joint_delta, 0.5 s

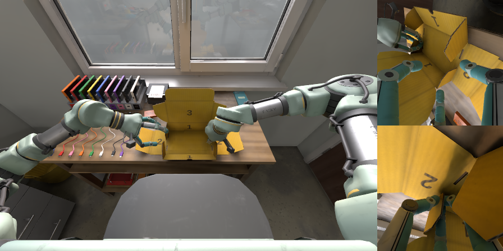R joints 92 32 -112 123 -150 84 167, 482 -106 21, 40 6 -91, -1 100 6, 0, tips 0 -9 146, 5 4 146, -4 4 144. L joints 47 55 -50 120 -108 67 168, 448 123 90, 18 -74 -64, -65 40 -65, 76, tips 0 49 146, 39 -22 147, -39 -22 147. Torso joints 243. Base. Head 0 49. Camera 102 1 536, 65 0 -76, 0 -100 0

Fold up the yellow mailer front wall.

R496499498490507496494526t499524484i473483476m524484479 L351471606377788460360530t500519500i516491500m484491500 B500500500
